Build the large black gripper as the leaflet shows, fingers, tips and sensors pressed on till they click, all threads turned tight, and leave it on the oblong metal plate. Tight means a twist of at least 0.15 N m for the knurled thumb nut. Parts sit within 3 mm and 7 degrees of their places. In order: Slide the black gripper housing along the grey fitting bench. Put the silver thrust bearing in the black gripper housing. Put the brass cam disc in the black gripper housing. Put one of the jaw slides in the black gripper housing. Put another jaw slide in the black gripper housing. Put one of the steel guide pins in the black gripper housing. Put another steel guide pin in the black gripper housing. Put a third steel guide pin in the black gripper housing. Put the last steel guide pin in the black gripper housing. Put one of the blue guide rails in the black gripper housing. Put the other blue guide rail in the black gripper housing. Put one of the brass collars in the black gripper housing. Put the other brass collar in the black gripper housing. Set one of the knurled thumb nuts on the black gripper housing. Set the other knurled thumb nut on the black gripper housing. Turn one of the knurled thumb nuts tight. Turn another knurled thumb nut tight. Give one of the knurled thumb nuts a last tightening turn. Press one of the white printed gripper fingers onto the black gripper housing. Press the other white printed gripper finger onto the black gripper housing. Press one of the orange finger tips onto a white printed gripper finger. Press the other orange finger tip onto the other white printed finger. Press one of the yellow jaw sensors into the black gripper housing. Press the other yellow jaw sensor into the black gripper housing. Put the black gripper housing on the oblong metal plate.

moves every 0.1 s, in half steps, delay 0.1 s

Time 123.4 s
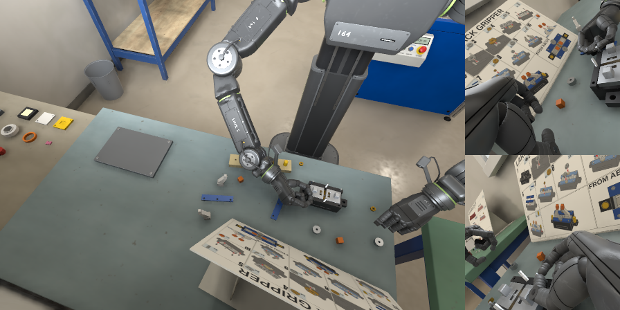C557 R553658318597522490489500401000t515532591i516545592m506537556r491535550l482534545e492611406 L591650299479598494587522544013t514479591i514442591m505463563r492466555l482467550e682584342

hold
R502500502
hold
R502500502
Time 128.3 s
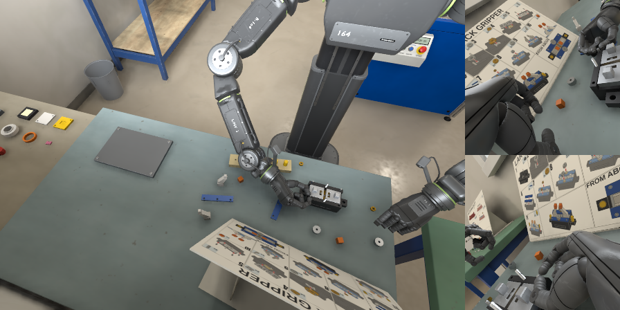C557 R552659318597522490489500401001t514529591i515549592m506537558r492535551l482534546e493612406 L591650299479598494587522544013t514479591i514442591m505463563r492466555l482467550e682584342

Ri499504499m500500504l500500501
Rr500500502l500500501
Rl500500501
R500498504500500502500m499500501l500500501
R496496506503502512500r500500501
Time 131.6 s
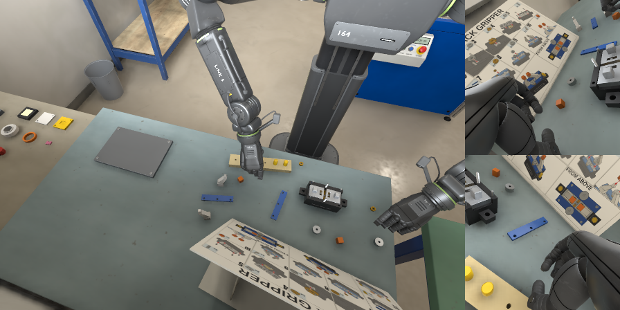C557 R517658343525595517497518402007t514525591i515553592m505537562r492534556l482533550e479561407 L591650299479598494587522544013t514479591i514442591m505463563r492466555l482467550e682584342

R470502526495480512500e486506527
R474500524495478512500e484508531
R476500522493478511500e486512529
R479500520491478511500e486514531
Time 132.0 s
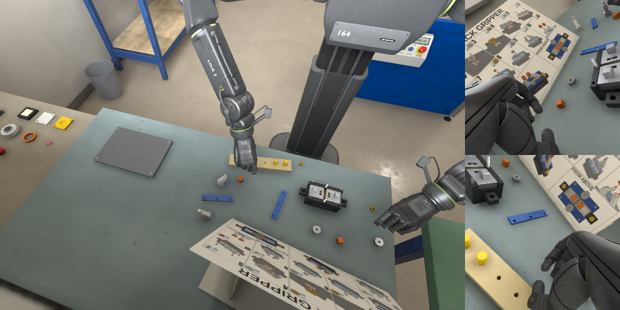C557 R512659347516597517508515402007t514525591i515553592m505537562r492534556l482533550e476562413 L591650299479598494587522544013t514479591i514442591m505463563r492466555l482467550e682584342

R483502517491478511500e486518531
R485502517489476509500e487522533
R487502517489476509500e487522535
R489500515487476509500e489524533
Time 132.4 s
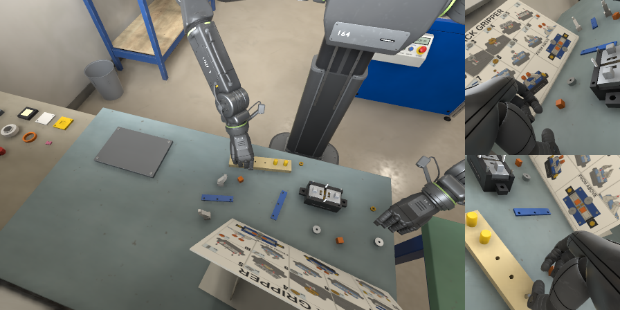C557 R508659350508599512521510403007t514525591i515553592m505537562r492534556l482533550e474566419 L591650299479598494587522544013t514479591i514442591m505463563r492466555l482467550e682584342

R491500513485476509500e489524535
R491502511483478507500e491526533
R493504511485478507500e490522531
R497502508488484505500
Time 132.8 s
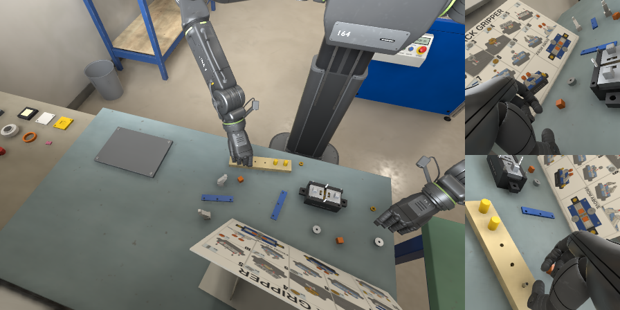C557 R506660351502600504534503406007t514525591i515553592m505537562r492534556l482533550e472570425 L591650299479598494587522544013t514479591i514442591m505463563r492466555l482467550e682584342

hold
hold
hold
hold
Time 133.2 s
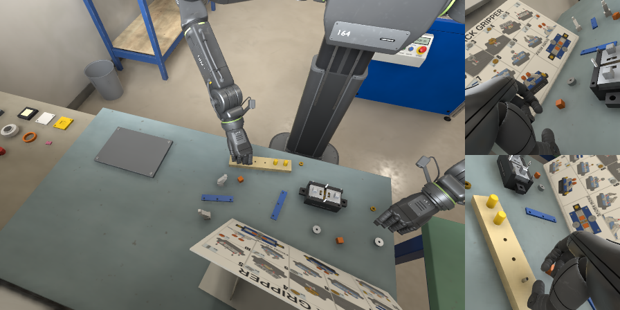C557 R506660352500600500539500408007t514525591i515553592m505537562r492534556l482533550e472571427 L591650299479598494587522544013t514479591i514442591m505463563r492466555l482467550e682584342

R508510505
R513522507e502530500
R513524507e500534504
R506520506
R502514502
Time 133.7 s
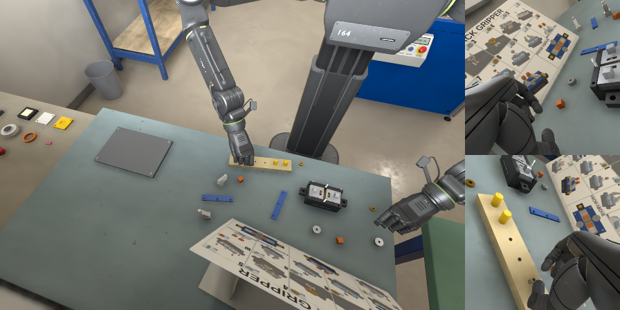C557 R507663352500600501539501408007t514525591i515553592m505537562r492534556l482533550e472575427 L591650299479598494587522544013t514479591i514442591m505463563r492466555l482467550e682584342

R502510502
hold
hold
hold
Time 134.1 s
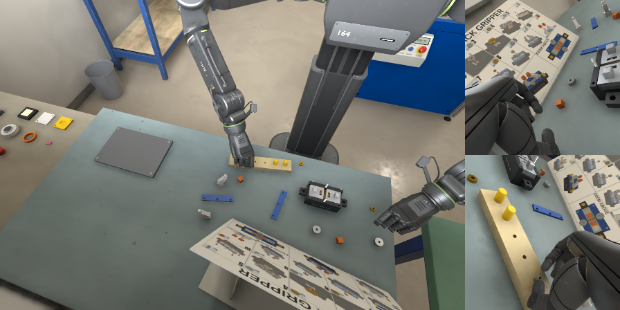C557 R507665352500600500539500408007t514525591i515553592m505537562r492534556l482533550e472576427 L591650299479598494587522544013t514479591i514442591m505463563r492466555l482467550e682584342

Rt500503500i500497500
Rt501505500i501495500
hold
Rt500503500i500495500
Rt500502500i500495500
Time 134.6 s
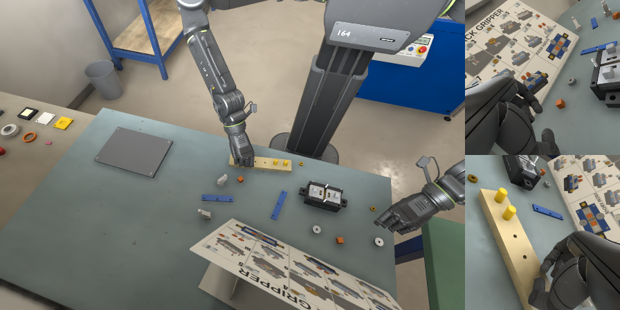C557 R507665352500600500539500408000t515530591i516549592m505537562r492534556l482533550e472576427 L591650299479598494587522544013t514479591i514442591m505463563r492466555l482467550e682584342

Rt500502500i501495500
Rt500503500i501495500
Rt500500499i500499499
Rt500502498i500498498r500500499
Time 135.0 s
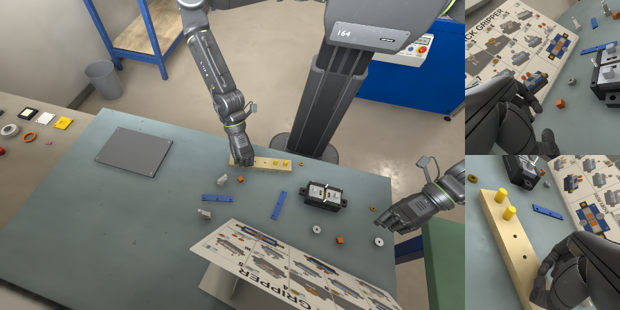C557 R507665352500600500539500408000t515531591i516544593m505537562r492534556l482533550e472576427 L591650299479598494587522544013t514479591i514442591m505463563r492466555l482467550e682584342

Rt501504497i501497497m500500497r500500497l501500498
Ri501496498
Rt500503499i500497499
Rt500502499i500498499m500500497r500500498l500500498
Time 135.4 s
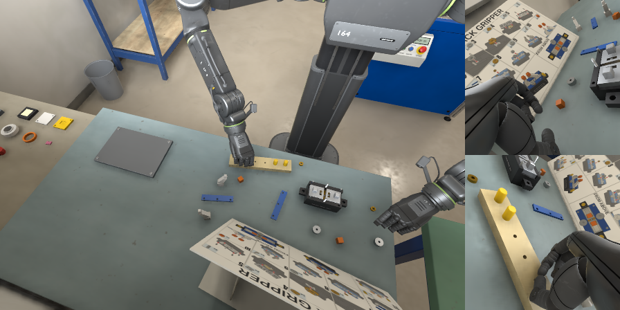C557 R507665352500600500539500408000t515531590i517544591m505537559r492533553l482533548e472576427 L591650299479598494587522544013t514479591i514442591m505463563r492466555l482467550e682584342

hold
Rr500501498
Rl500501499
hold
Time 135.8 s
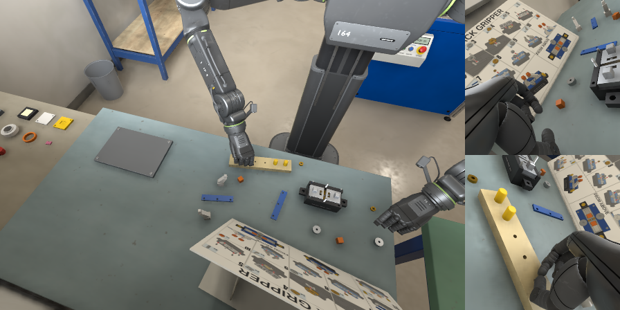C557 R507665352500600500539500408000t514531590i516544592m505537557r492534551l482533546e472576427 L591650299479598494587522544013t514479591i514442591m505463563r492466555l482467550e682584342

R502494502e499506508
R502486502
R502474502
R506466500e497496514
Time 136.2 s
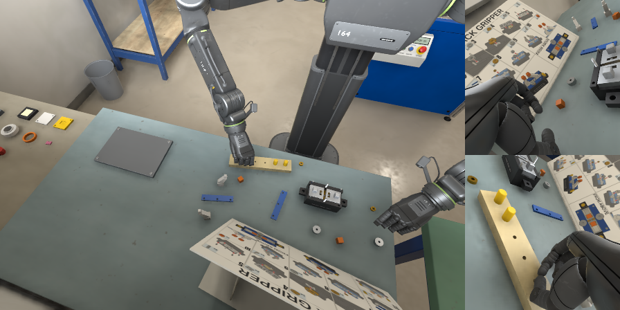C557 R507664352500600500539500408000t514531590i516544592m505537557r492534551l482534546e471576429 L591650299479598494587522544013t514479591i514442591m505463563r492466555l482467550e682584342

R519462492
R539462485
R560464471500498500500
R581468457
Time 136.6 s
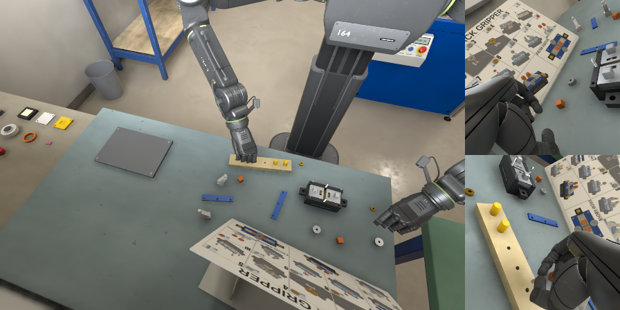C557 R511658351500600500539500408000t514531590i516544592m505537557r492534551l482534546e472576428 L591650299479598494587522544013t514479591i514442591m505463563r492466555l482467550e682584342

R598472446500496500500
R608476439
R611478437498496500500e536510401
R611482435e546510396
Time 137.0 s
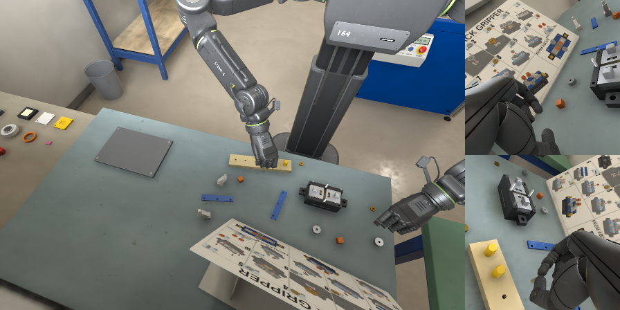C557 R527653341500600501541501409000t514531590i516544592m505537557r492534551l482534546e476578414 L591650299479598494587522544013t514479591i514442591m505463563r492466555l482467550e682584342

R611486433498496498500e554508395
R611488433t501503499i500497499
R611492431t501504499
R609494431498498500500t501504498i500496498m500500499r500501499l500500499
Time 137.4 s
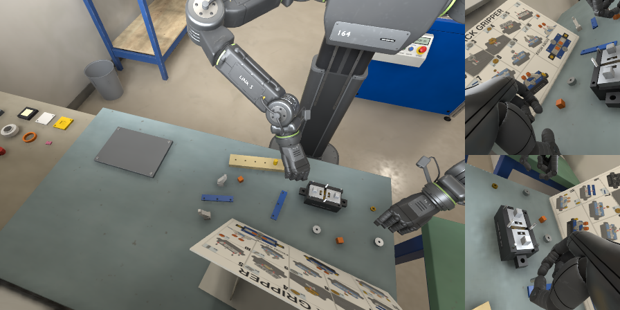C557 R546651330500600501542500409000t515531590i516544592m505537557r492534551l482534546e486580396 L591650298479598494587522544013t514479591i514442591m505463563r492466555l482467550e682584342

R607496429498496500500t501505498m500501498r500501498
R605500430i501495497l500501498e590510415
R589504437m500500498r500501498
R566510447498498498500m500500498
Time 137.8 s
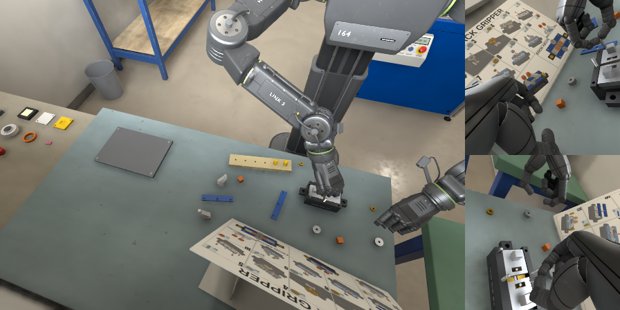C557 R564651318500600501544501410000t515531591i516544592m505538555r492535549l482534544e500582382 L591650298479598494587522544013t514479591i514442591m505463563r492466555l482467550e682584342

R537518463t501505497r500501498l500500499
R515526481498498500500
R502524494498498500500
R498516500t501504498i501496498
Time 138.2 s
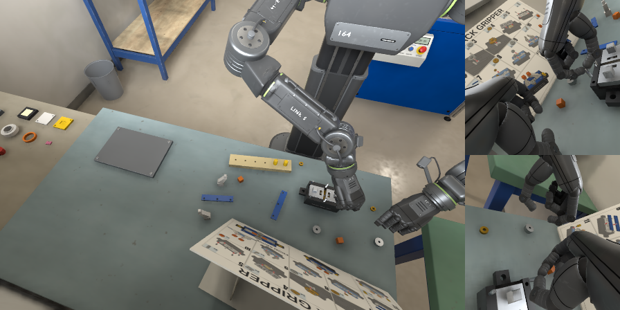C557 R571654311500600501545500411000t515531591i516544592m505537553r492536547l481535543e506584378 L591650298479598494587522544013t514479591i514442591m505463563r492466555l482467550e682584342

Rt500503499i500498499m500500501r500499501l501500501
Rt500502499m500500502r500499502
Rm500500503r500499503l501499502
hold
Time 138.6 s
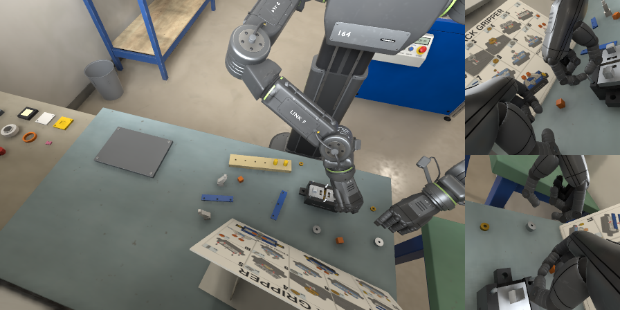C557 R571656311501600500545500411000t515531591i516544592m505537554r492535548l482535544e506585378 L591650298479598494587522544013t514479591i514442591m505463563r492466555l482467550e682584342

hold
R498498504
R498498504498500504500
R498498504493500513500
R500498502491500515500
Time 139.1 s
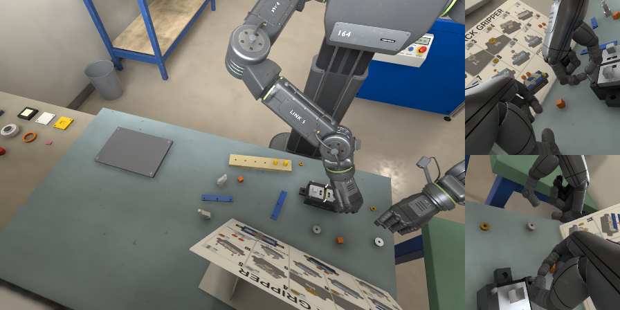C557 R571656311499600500545500411000t515531591i516544592m505537556r492535550l482534545e506585378 L591650298479598494587522544013t514479591i514442591m505463563r492466555l482467550e682584342

R500500502
R500504502
hold
R498504504
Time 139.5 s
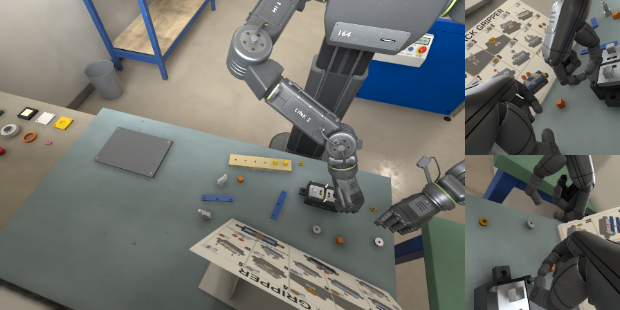C557 R571656311494600496545499411000t515531591i516544592m505537556r492535550l482534545e507586378 L591650298479598494587522544013t514479591i514442591m505463563r492466555l482467550e682584342

R498504502
R498504502
hold
hold
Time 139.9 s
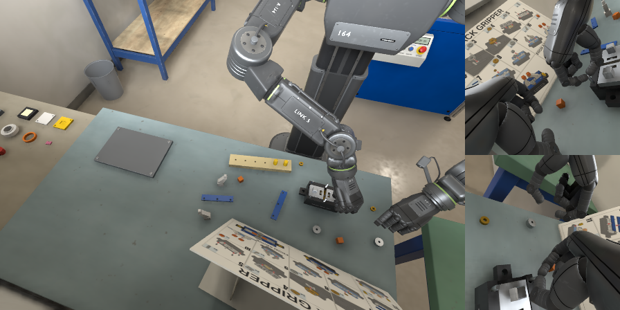C557 R570657311494600496545499411000t515531591i516544592m505537556r492535550l482534545e507586378 L591650299479598494587522544013t514479591i514442591m505463563r492466555l482467550e682584342

hold
hold
R500498504
hold
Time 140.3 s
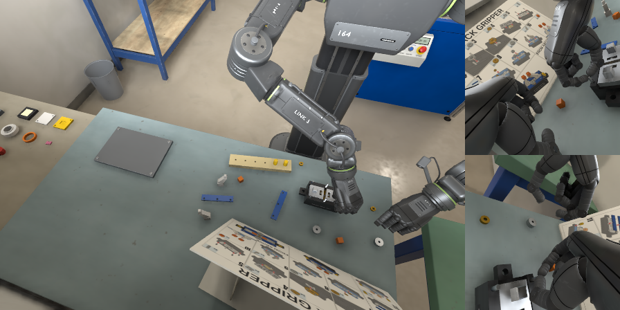C557 R570657311494600496545499411000t515531591i516544592m505537556r492535550l482534545e507586378 L591650298479598494587522544013t514479591i514442591m505463563r492466555l482467550e682584342

R500500504
R498504502
R498506502
Rt500499500i500499500
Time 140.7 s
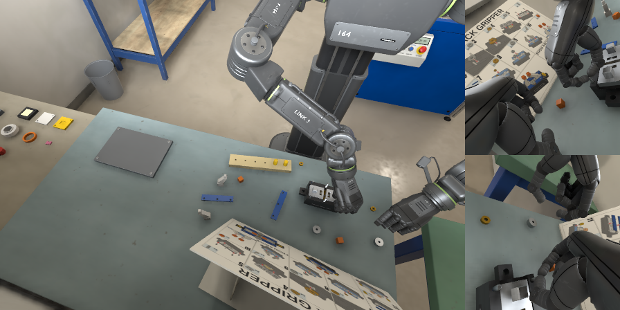C557 R570658311494600496545499411000t515531590i516544592m505537556r492535550l482534545e507587378 L591650298479598494587522544013t514479591i514442591m505463563r492466555l482467550e682584342

Ri500501500
Rt500498500i500502500
Rt500496500i499507500m500500501r500500501l500500501
Rt500495500i499508500m500499503r500500502
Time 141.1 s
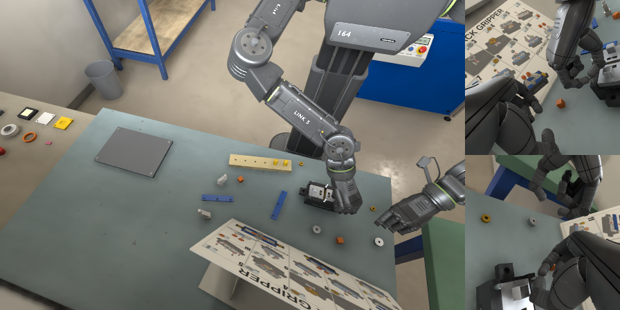C557 R570658311494600496545499411000t515530591i516545592m505537556r492535550l482534545e507587378 L591650298479598494587522544013t514479591i514442591m505463563r492466555l482467550e682584342

Rt500497500m500499504
Rm500500504l500500501
Rm500500503r500500502l500500501
Rl500500501
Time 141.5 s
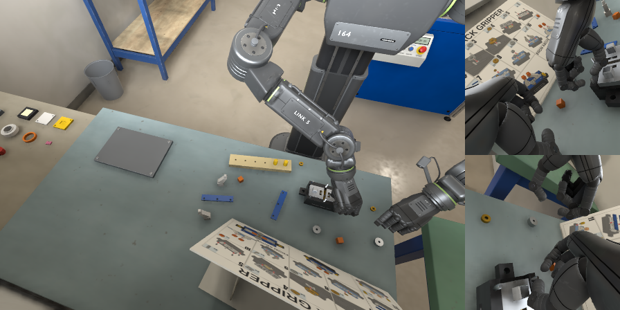C557 R570658311494600496545499411006t515526591i515553592m505537561r492535552l482534547e507587378 L591650298479598494587522544013t514479591i514442591m505463563r492466555l482467550e682584342

R498488504500498500500l500500501
R492470505500494500500m500500501r499500502l500500501
R474460506502486500500l500500501
R447466510502476498500l500500501e459452519
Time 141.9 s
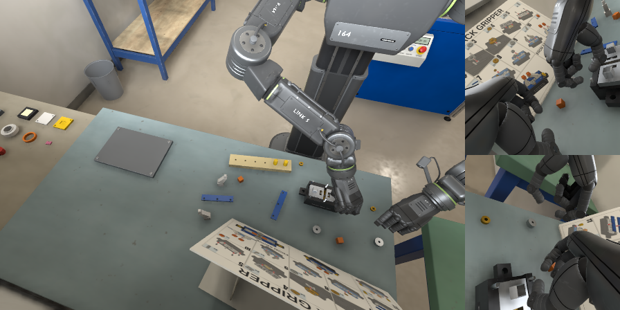C557 R569655311494600496548500412006t515526591i515553592m505536562r491535554l482534548e506584379 L591650298479598494587522544013t514479591i514442591m505463563r492466555l482467550e682584342

R417480517504466496500r500499501l500500501e448456530
R389494521504462496500l500500501
R373504522504460496500t499494500i499505499
R365516523502460496500t499492501i499507499
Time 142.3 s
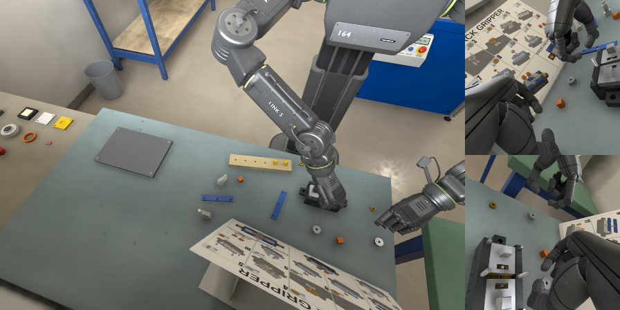C557 R553653314496600497565501424007t515525591i515554592m505536562r491534555l482534549e496578385 L591650298479598494587522544013t514479591i514442591m505463563r492466555l482467550e682584342

R377530522504460496500t499494501
R399540518504458496500t500497500
R429544514504458496500
R457544509504458496500
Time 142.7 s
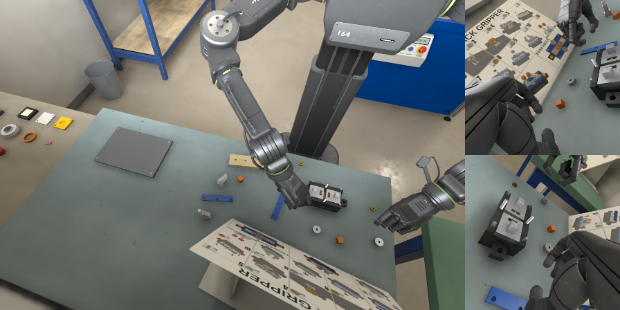C557 R535659317499600499581500442016t514519591i514560591m505536562r491534555l482534549e490587393 L591650299479598494587522544013t514479591i514442591m505463563r492466555l482467550e682584342

R478534506502466498500
R492520505502478500500
R498508504500490500500
hold
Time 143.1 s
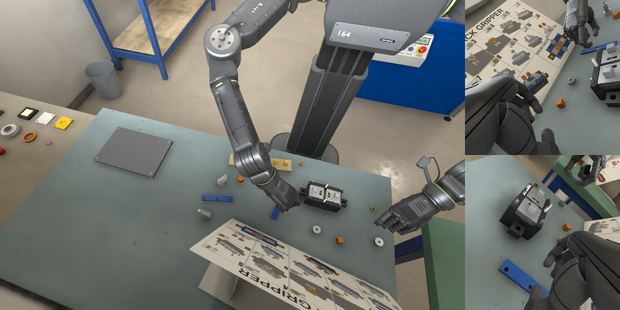C557 R532663317500600500589500455016t514519591i514560591m505536562r491534555l482534549e492592392 L591650298479598494587522544013t514479591i514442591m505463563r492466555l482467550e682584342

hold
R500498502
R500500502
R503510508
R505522514
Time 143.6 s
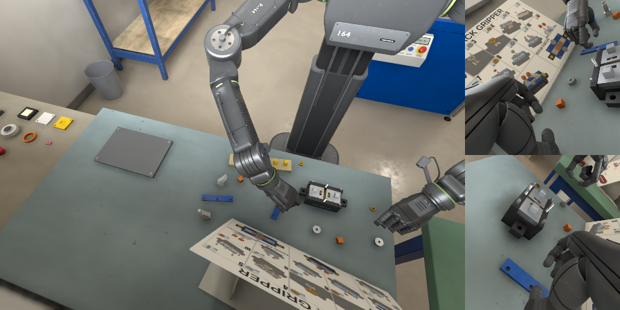C557 R532664317500600500589500455016t514519591i514560591m505536562r491534555l482534549e492593392 L591650298479598494587522544013t514479591i514442591m505463563r492466555l482467550e682584342

R505530514
R503532510
R502528504
R502520502
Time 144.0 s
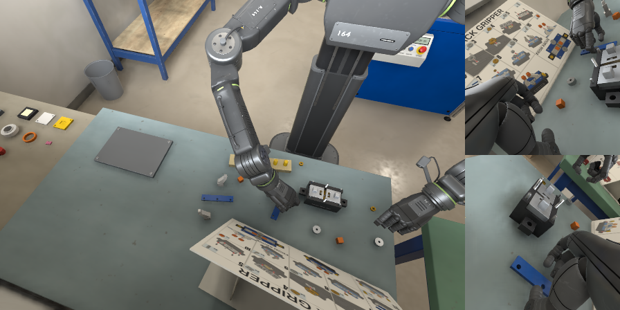C557 R533669319500600500589500455016t514519591i514560591m505536562r491534555l482534549e493596393 L591650299479598494587522544013t514479591i514442591m505463563r492466555l482467550e682584342

R500510502
hold
hold
Rt500503500i500498501l501499501
Rt500505500i500496501
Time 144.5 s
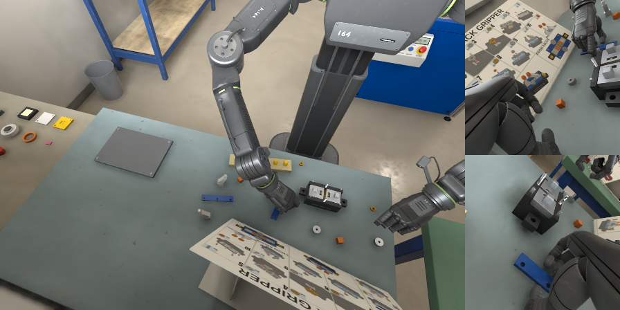C557 R533670319500600500589500455016t514519591i514560591m505536562r491534555l482533549e494597393 L591650299479598494587522544013t514479591i514442591m505463563r492466555l482467550e682584342

hold
Ri500495501
Ri500495500
Rt501501500i501495500
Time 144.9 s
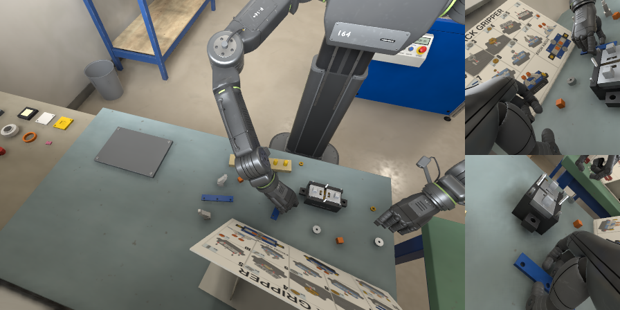C557 R533670319500600500589500455009t514524591i515554591m505536562r491534556l482533550e494597393 L591650299479598494587522544013t514479591i514442591m505463563r492466555l482467550e682584342

Rt501502500i501495500
Rt500501500i500500501
Rt500501499i500499499
Rt500503498i500497498m500500498r500500497l500500498
Rm500500497l501500498
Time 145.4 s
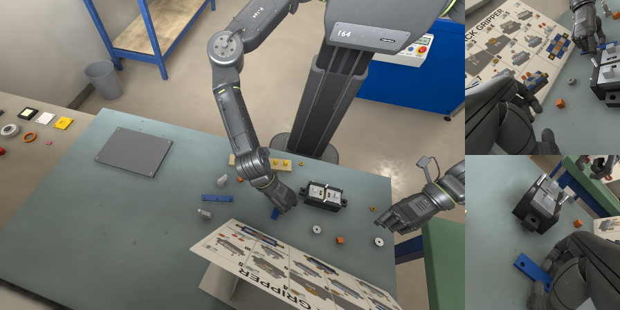C557 R533671319500600500589500455007t514525590i515552591m505536562r491534555l482533550e494597393 L591650299479598494587522544013t514479591i514442591m505463563r492466555l482467550e682584342

Rt501504499i501495499l501500498
Rm500500497r500500498l501500498
Rm500500497r500500498
Rr500500498l500500498
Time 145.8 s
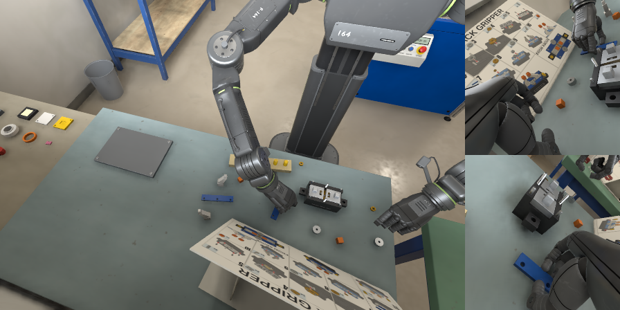C557 R533671319500600500589500455006t515525590i515552591m505536558r491534552l483533547e494597393 L591650299479598494587522544013t514479591i514442591m505463563r492466555l482467550e682584342

Rm500500497r500500498l500500498
hold
R500496504m500500498r500500498l500501498e502492494
R500486504m500500498r500501498
R500476502500504500500
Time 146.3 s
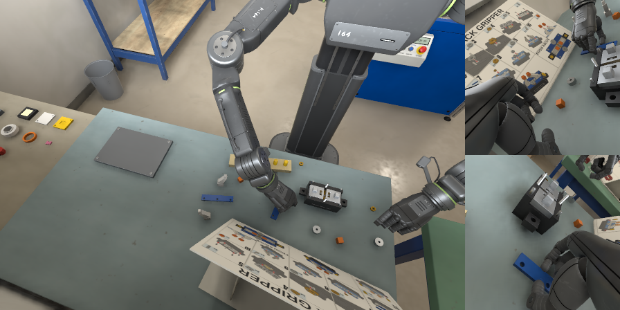C557 R533670319500600500589500455006t515525590i515551591m505537555r492534549l482533544e493596393 L591650298479598494587522544013t514479591i514442591m505463563r492466555l482467550e682584342

R502466502500512500500t500506498i501495498m500501498r500501499l500501499
R502462502500522500500
R504460502500532500500
R506460504502540500500r500501499l500501499
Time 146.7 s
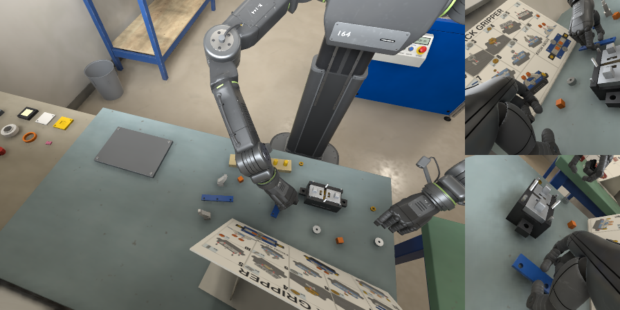C557 R533665319500600500585500448007t515525591i516551592m505537553r492535548l482535543e490591394 L591650299479598494587522544013t514479591i514442591m505463563r492466555l482467550e682584342

R514456503502544500500
R522450504502546500500
R535448507500546500500e497422486
R545448510500546498500
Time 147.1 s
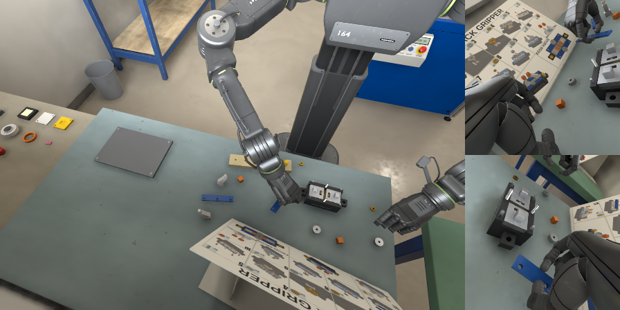C557 R535658319500600501569501428006t514525591i516551592m505538552r492536547l482535543e488580394 L591650299479598494587522544013t514479591i514442591m505463563r492466555l482467550e682584342

R557452514502546498500
R565460515502546498500
R571468514502546498500
R573478512500546498500
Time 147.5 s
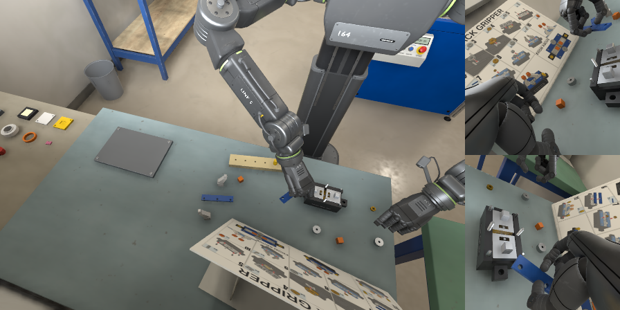C557 R544651321500600502548502412006t514525591i516551592m505538552r492536547l482535543e489573391 L591650299479598494587522544013t514479591i514442591m505463563r492466555l482467550e682584342

R575486512500546498500
R573492510498548498500
R569500511500548500500
R561508511500546500500
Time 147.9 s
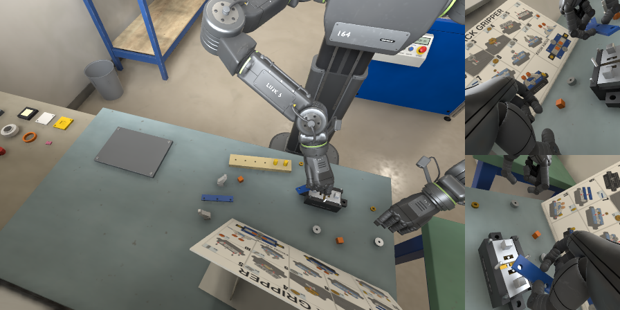C557 R557649323502600502523502403006t514525591i516551592m505538552r492536547l482535543e495578386 L591650298479598494587522544013t514479591i514442591m505463563r492466555l482467550e682584342

R551514510500546498500
R541516509498546498500
R531520508498546500500e544530472
R521520506500546500500e544528474
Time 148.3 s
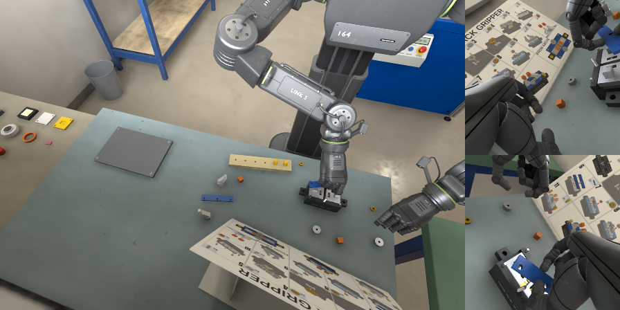C557 R565651324503600502495502400006t514525591i516551592m505538552r492536547l482535543e502584381 L591650298479598494587522544013t514479591i514442591m505463563r492466555l482467550e682584342

R512520505500546500500e540518477
R506516504500538500500e533512481
Re519504488
R500502502500510500500
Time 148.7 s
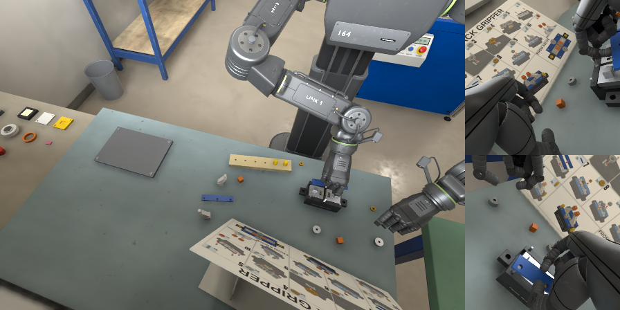C557 R568654325504600501471502404006t514525591i516551592m505538552r492536547l482535543e507586378 L591650298479598494587522544013t514479591i514442591m505463563r492466555l482467550e682584342

hold
hold
hold
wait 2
R498500502
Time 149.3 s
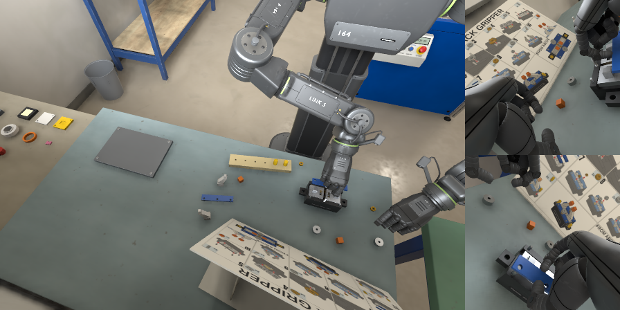C557 R568655325504600501469502405006t514525591i516551592m505538552r492536547l482535543e508586378 L591650298479598494587522544013t514479591i514442591m505463563r492466555l482467550e682584342

hold
Rt502505498r500501499
R498498504
hold
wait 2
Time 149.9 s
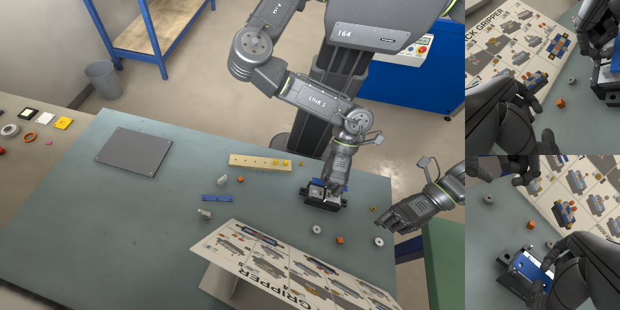C557 R568655325504600501469502405007t516525591i516551592m505538552r492536547l482535542e508586378 L591650298479598494587522544013t514479591i514442591m505463563r492466555l482467550e682584342

R498498502506500500500e506488494
R496498500512498501500e505476492
R496498500516498501500
R496498500516498501500e511476489
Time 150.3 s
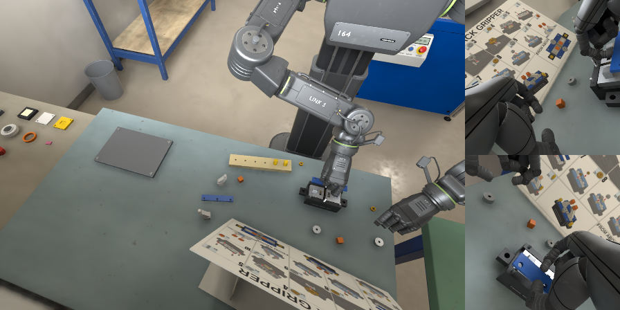C557 R567654325503600505469506405007t516525591i516551592m505538552r492536547l482535542e508584377 L591650298479598494587522544013t514479591i514442591m505463563r492466555l482467550e682584342

R498502502512500501500
R498506502
R498510504
R498512502
